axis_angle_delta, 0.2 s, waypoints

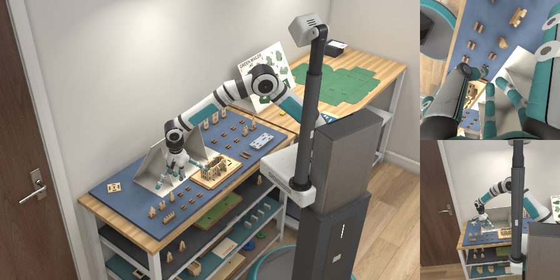R 343 510 147, 6 -9 -99, 99 -13 7, 21, tips 0 -18 147, 112 -36 130, 11 15 147, -11 15 147, -113 -37 129. Base. Camera -1073 1237 1461, 69 -43 -58, -54 -84 -1

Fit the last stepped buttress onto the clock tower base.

position: -0.2 2.3 -0.8; rotation: -0.12 0.14 0.98 9.2; gripper: 2.1; index: 0.1 0.0 -0.1; middle: 0.0 0.0 0.0; ring: 0.0 0.0 0.0; little: 0.0 0.0 -0.1
